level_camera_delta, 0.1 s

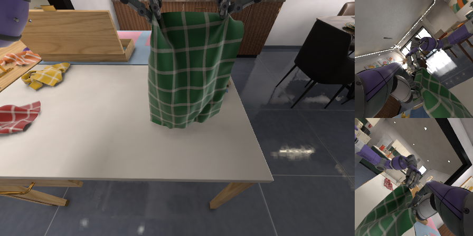R 104 75 348, -43 87 24, -86 -47 18, 0, tips 13 49 120, 23 53 125, 4 57 125, -12 50 122. L -51 75 347, 44 87 21, -87 47 -15, 0, tips 18 -39 124, 22 -54 127, 5 -49 125, -12 -47 122. Base. Head 0 50. Camera 1246, 0 77 64, 100 0 0

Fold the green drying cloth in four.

Rt505523486i497481491m500489495r500500500 Lt503465481i496527487m500511494r500500500 B500500500 E501499
